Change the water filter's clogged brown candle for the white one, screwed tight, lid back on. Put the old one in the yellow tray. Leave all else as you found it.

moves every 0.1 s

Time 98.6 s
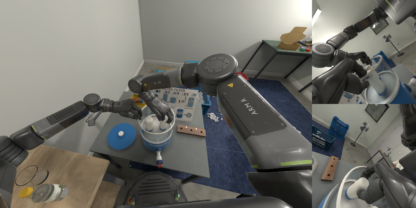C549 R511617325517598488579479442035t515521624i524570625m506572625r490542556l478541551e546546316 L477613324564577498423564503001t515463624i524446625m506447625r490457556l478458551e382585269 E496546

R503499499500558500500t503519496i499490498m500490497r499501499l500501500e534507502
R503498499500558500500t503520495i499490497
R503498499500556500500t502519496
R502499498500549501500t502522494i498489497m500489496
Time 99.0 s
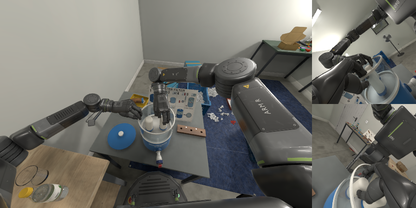C549 R511617325502598480506480402035t516521624i524570625m506572625r489543555l478542551e562548316 L477614324564577498423564503001t515463624i524446625m506447625r490457556l478458551e382585268 E496546

R502498498500539501500t502524494i498487497m499488496e546504493
R501498498499523501500t502527492i498486496m499486495
Rt501519496i498489498m500490497
R500498499i498490498
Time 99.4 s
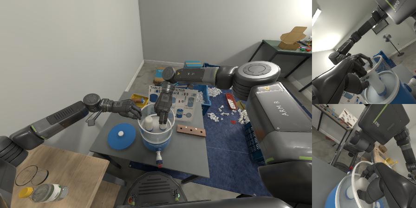C549 R511617324494598480470479407035t516521624i524570625m506572625r489543555l478542551e574549314 L477613324564577498423564503002t515463624i524446625m506447625r490457556l478458551e381585268 E496546

R500498499500500500500
Rt501522494i498489497m499489496
Rt501525493i498487496m499488496
R500498499500499500500t500513497i499493498m500494498
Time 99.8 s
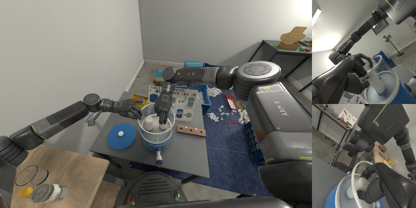C549 R511617324494598480470479407035t516521624i524570625m506572625r489543555l478542551e574549314 L477613324564577498423564503001t515463624i524446625m506447625r490457556l478458551e381585268 E496546

Rt500499500i501500500m501500500
R500498499500498500500i500501500m501501500
R501498499500497501500t500498500i500502500m500502500
R501499500500491500500t499498500i499502500m500502500
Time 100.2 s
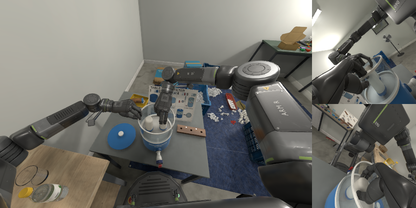C549 R511616324494598480471479407039t517519624i524572626m507573625r489543555l478542551e573549314 L477613324564577498423564503001t515463624i524446625m506447625r490457556l478458551e381585268 E496546

R500499500500483500500t499498500i500503500m500503500
R499500500500474500500t500497500i500503500m500503500
R500500499500464500500t500498500m500502500
R500499499500455500500i500503500r500499502l500500502
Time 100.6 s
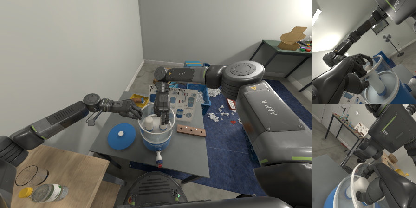C549 R511617325500598479503479402045t516516624i524575626m507577625r489543555l478542551e563550316 L477614324564577498423564503001t515463624i524446625m506447625r490457556l478458551e382585268 E496546

R499499499501448500500t499501500i500502500r500498506l501498505
R498499499501444500500i500501500r500499504l501497506e455491499
R498499499501442499500r500499507l501499503
R499498499500442499500l500500502e469480495
